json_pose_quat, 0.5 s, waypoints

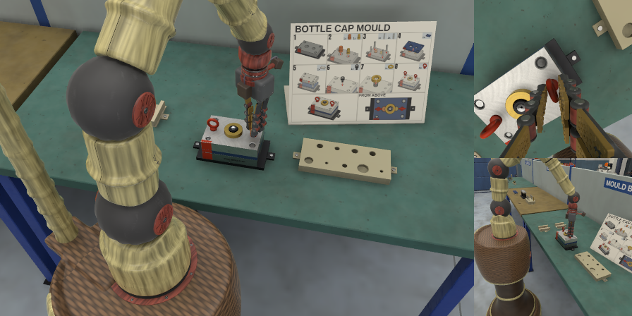R 507 80 980, 0 0 -100, -14 -99 0, 16. Base. Camera -203 -402 1807, 53 40 -75, 59 -81 -2
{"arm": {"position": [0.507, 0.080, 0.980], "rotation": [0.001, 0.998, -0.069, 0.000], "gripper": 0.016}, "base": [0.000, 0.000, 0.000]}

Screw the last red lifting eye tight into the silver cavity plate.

{"arm": {"position": [0.506, 0.079, 0.979], "rotation": [0.002, 0.818, -0.575, -0.001], "gripper": 0.000}}
